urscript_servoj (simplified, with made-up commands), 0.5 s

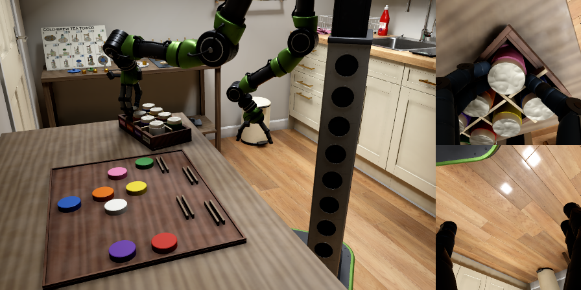R joints 3 -9 66 -9 -97 3, 246 -269 660, -2 -16 -99, 100 -1 -2, 126, tips 0 -75 146, 12 74 147, -12 74 147. L joints -1 19 76 37 -90 98, 586 154 895, -1 6 -100, 9 -99 -6, 39, tips 0 27 144, 12 -29 146, -12 -28 146. Torso joints 735. Base. Camera -155 1281 1308, 32 -86 -39, -94 -35 0
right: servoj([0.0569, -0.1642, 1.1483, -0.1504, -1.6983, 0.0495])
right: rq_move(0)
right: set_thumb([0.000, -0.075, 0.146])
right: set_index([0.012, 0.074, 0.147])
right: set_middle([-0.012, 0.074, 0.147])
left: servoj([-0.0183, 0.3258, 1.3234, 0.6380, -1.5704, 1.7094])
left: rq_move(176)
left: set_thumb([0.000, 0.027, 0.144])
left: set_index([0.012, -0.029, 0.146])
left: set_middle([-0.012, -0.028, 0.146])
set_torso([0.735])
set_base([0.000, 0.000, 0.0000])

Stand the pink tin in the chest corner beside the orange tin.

right: servoj([0.0566, -0.1655, 1.1504, -0.1503, -1.6986, 0.0500])
left: servoj([0.0126, 0.3169, 1.4070, 0.6382, -1.6243, 1.7646])
left: rq_move(147)
left: set_thumb([0.000, 0.036, 0.145])
left: set_index([0.012, -0.034, 0.146])
left: set_middle([-0.012, -0.034, 0.146])
set_base([0.000, 0.000, -0.0003])
